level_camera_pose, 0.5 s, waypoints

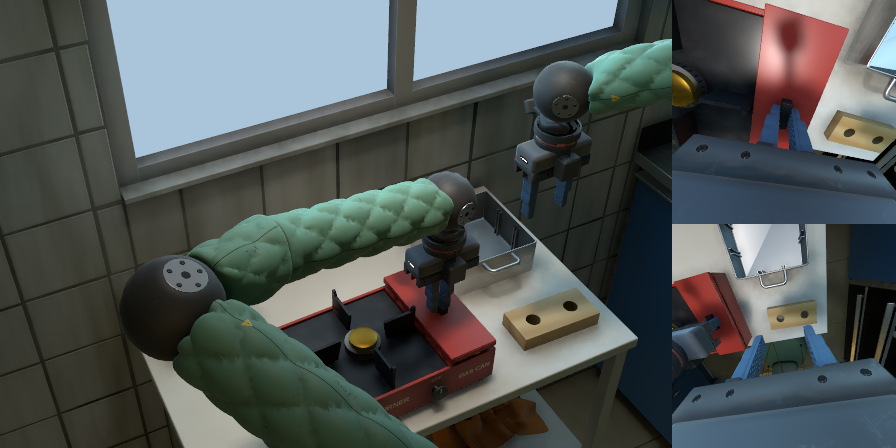R 321 923 1144, 0 100 0, 88 0 47, 54. L 154 1061 1066, 0 100 0, 88 0 47, 13. Camera 1985, -1 64 77, 100 1 0
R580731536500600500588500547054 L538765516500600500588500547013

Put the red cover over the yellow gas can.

L538767516500600500588500547030
